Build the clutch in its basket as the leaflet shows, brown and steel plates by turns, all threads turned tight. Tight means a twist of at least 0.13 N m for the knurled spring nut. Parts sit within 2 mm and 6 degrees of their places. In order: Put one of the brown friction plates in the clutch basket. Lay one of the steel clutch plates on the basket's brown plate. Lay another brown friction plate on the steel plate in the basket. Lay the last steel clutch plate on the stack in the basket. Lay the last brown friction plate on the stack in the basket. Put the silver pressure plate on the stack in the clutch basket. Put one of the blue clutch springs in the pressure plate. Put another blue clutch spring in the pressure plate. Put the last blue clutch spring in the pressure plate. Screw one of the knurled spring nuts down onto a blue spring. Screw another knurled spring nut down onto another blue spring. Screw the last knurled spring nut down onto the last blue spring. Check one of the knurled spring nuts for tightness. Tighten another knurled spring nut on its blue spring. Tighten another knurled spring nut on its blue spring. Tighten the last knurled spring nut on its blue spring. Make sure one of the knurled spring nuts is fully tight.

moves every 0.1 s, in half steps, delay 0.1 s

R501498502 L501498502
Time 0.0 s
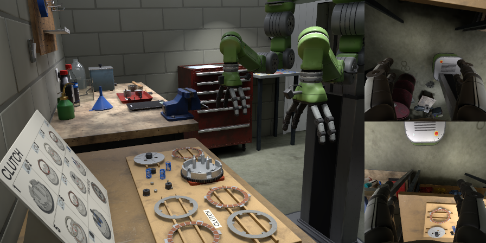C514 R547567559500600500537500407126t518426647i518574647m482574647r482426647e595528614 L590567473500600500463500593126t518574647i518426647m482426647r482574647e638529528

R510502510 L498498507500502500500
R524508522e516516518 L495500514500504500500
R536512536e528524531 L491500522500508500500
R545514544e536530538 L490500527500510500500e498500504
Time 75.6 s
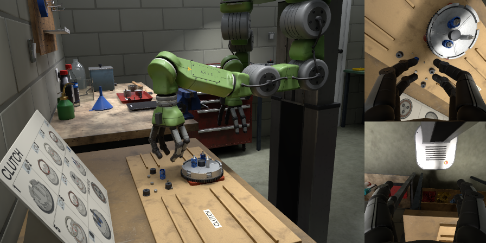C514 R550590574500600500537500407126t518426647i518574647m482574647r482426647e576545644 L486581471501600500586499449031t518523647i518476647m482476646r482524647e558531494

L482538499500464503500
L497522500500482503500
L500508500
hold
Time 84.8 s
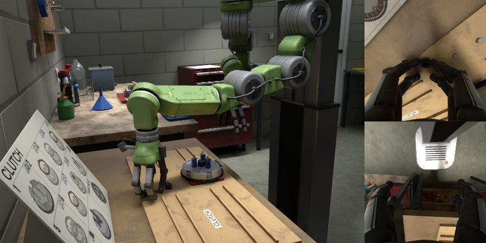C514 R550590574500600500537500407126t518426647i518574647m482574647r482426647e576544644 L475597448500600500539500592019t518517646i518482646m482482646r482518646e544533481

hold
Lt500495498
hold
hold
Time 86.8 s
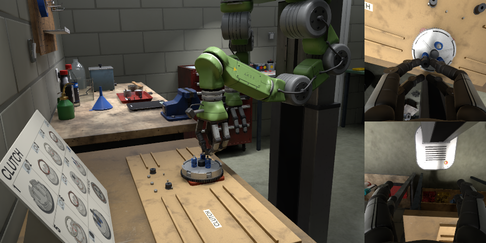C514 R550590574500600500537500407126t518426647i518574647m482574647r482426647e576544644 L520578475500600500446500584015t518515646i518484646m482492644r482509644e587540503

L500506500
L497512500
L496514498
L499510498e503502500
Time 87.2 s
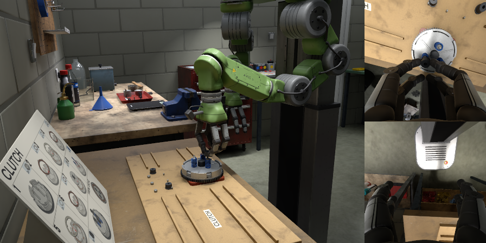C514 R550590574500600500537500407126t518426647i518574647m482574647r482426647e576544644 L520579475500600500447500584015t518515646i518484646m482492644r482509644e587541503

L500506500e504498502
hold
Lt500497500i500505499m500497501r500502501
Lt500498500r500503501
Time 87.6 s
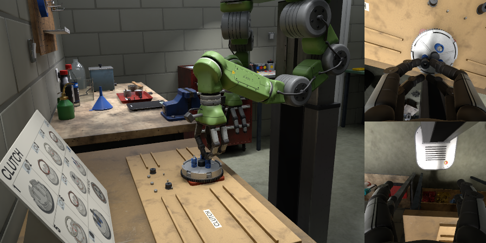C514 R550590574500600500537500407126t518426647i518574647m482574647r482426647e576544644 L519580475500600500446500584015t518515646i518484646m482492644r482509644e587541503

Lm500497501
Lt500496499i500507498m500501500r500500499
L502502499500508500500t500495498i500509497m500503499r500497499
L505502494500548500500t500494497i500510496m500504498r500496498
L506500488500594500500t500493497i500512495m500504498r500495498
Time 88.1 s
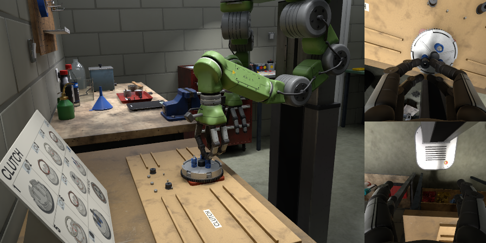C514 R550590574500600500537500407126t518426647i518574647m482574647r482426647e576544644 L519580475500600500448500585015t518515646i518484646m482491644r482511644e587541503

L505500484500618500500i500513495m500504498r500495498e495510496
L501500482500624500500t500492498m500504499e494502495
L499500481500624500500t500492497e491498494
L495500484500624500500e490496493
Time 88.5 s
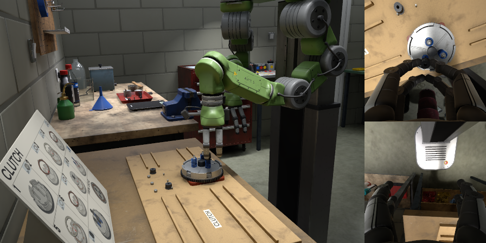C514 R550590574500600500537500407126t518426647i518574647m482574647r482426647e576544644 L520580472500600500520500598014t519515646i518485646m482494643r482507643e586543502

L491500484500624500500e487496492
L488500487500626500500e485498493
L486500491500626500500e485498493
L484500495498624501500e485498493
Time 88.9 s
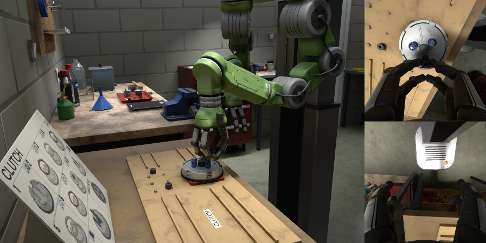C514 R550590574500600500537500407126t518426647i518574647m482574647r482426647e576544644 L518580469500600501588500547014t519515646i518485646m482494643r482507643e584542500

L483500497498624501500e486498495
L484500499500616500500t500494498i500509497m500502499r500498499e488496497
Re500500500 L490498500500574500500t500498499i500503499m500501500r500499500e493492498
L496496498500520500500t500501500i500499500m500499500r500501500
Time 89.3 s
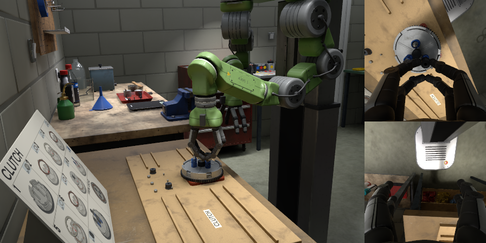C514 R550590574500600500537500407126t518426647i518574647m482574647r482426647e576544644 L514581469500600500593500463014t519515646i518485646m482494643r482507643e581541499

L506496495500454500500t500501500i500499500r500501500
L514496495498406501500t500502500i500498500m500498500r500502500e514492505
L518498497498384501500t500502500i500498500m500497500r500503500e516500505
L518498501500380500500t500503500i500497500m500497500r500503500e515504507
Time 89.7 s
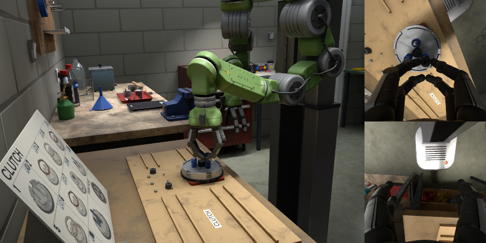C514 R550590574500600500537500407126t518426647i518574647m482574647r482426647e576544644 L515580468500600500599500483018t519517646i518483646m482493643r482509643e582539500

L519500506500378500500t500502500i500499500e516502508
L517500510500378500500i500499500m500493501r500505501e516504508
L515500514500378500500t499500500i500499500m500492502r500507502e516504508
L512498516500378500500t499497500i500502500m500497503r500503503e513502508
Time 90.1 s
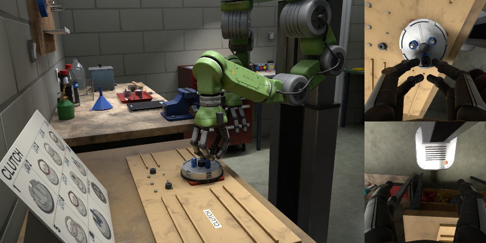C514 R550590574500600500537500407126t518426647i518574647m482574647r482426647e576544644 L519580469500600500577500563023t519520646i518481646m482489644r482512643e585540501

L507500517500378500500t499495500i500504500e512500506
L503500518500380500500e509500506
L501500519500380500500t500495500i500505500m500503500r500496500e506498505
Re500502500 L497500517500386500500t500499499i500502499m500502499r500498499e505494504
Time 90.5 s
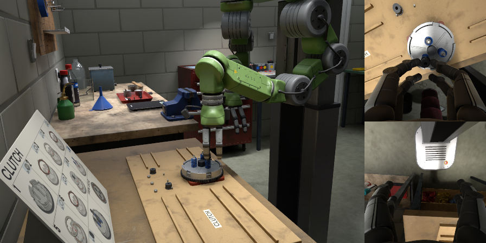C514 R550590574500600500537500407126t518426647i518574647m482574647r482426647e576544644 L520580472500600500502500600017t518517647i518483647m482486647r482515646e587540503

L497500510500428500500t500496498i500507497m500507497r500494497
L500502503501482502500t500492497i500512495m500511496r500490496
L504502492501546502500t500491497i500513495m500511496r500490496
L505500486500592500500i500513495
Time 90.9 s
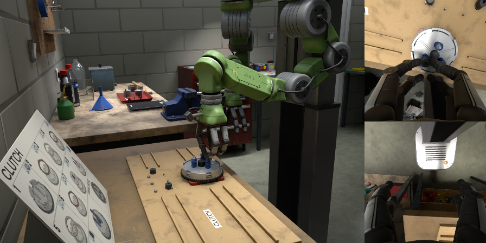C514 R550590574500600500537500407126t518426647i518574647m482574647r482426647e576544644 L520580474500600500453500588015t518515646i518484646m482492644r482510644e588539503

L504500482500616500500t500491497i500514495r500494498
L499500481500622500500m500505498
Re500502500 L494500482500622500500e487504492
L493500483500622500500e487498492
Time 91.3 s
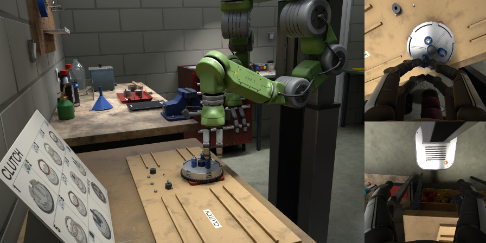C514 R550590574500600500537500407126t518426647i518574647m482574647r482426647e576544644 L520580471500600500524500597014t518515646i518485646m482494644r482507643e586542502

L489500485500622500500e487498492
L485502489500622500500e484498492
L482500493498620501500e485498493
Re500502500 L482500496498620501500e486494495
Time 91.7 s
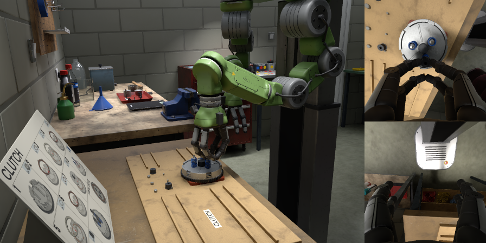C514 R550590574500600500537500407126t518426647i518574647m482574647r482426647e576545644 L518580468500600501590500544014t518515647i518485646m482494644r482507643e583542500

L482500499500622500500e486498495
L482500503500614500500t500493497i500509497m500504498r500496498e486500495
L490498503500572500500t500498499i500503499m500501499r500499499e493500498
Lt500501500i500499500m500499500r500501500e500498500
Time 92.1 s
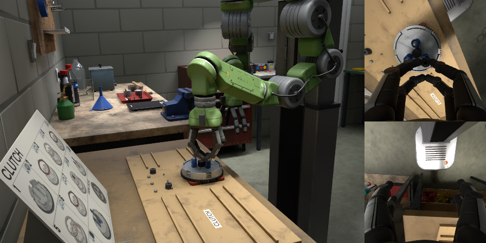C514 R550590574500600500537500407126t518426647i518574647m482574647r482426647e576545644 L514580468500600500593500463014t518515647i518485646m482494644r482507643e580541499

Lt500501500i500499500m500499500r500501500
Lt500502500i500498500m500498500r500502500
Lt500502500i500498500m500497500r500503500
Lt500504500i500496500m500496500r500504500
Lt500502500i500497500m500493501r500506501
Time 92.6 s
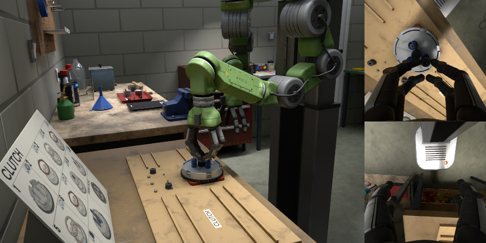C514 R550590574500600500537500407126t518426647i518574647m482574647r482426647e576545644 L514580468500600500588500452020t518519647i518483646m482491644r482509644e580541499

Lm500492502r500507502
L503498500500492500500m500492502r500507502
L510498497500452500500m500494502r500506502
Re500502500 L518498497500408500500e518488507
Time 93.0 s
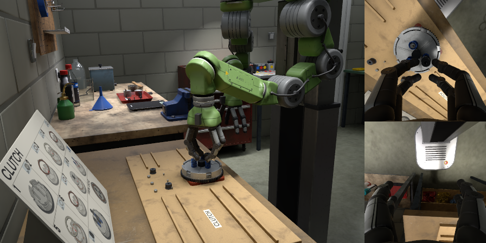C514 R550590574500600500537500407126t518426647i518574647m482574647r482426647e576545644 L514580468500600500590500457024t518520647i518480646m482483646r482517645e580541499

L522500499500384500500m500498501e519494509
L521500502500380500500e518502507
Re500502500 L519500506500378500500m500499500e516500508
L517498510500378500500e516502508
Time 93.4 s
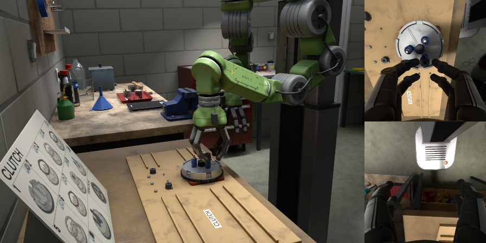C514 R550590574500600500537500407126t518426647i518574647m482574647r482426647e576545644 L518580468500600500593500535024t518520647i518480646m482481647r482519646e584539500

L512498513500378500500e514502509
L511500515500380500500t500497500i500502500m500503500r500498500e513502508
L507500517500380500500t500494500i500504500m500505500r500496500e510500507
L504500519500378500500i500504500e509500506
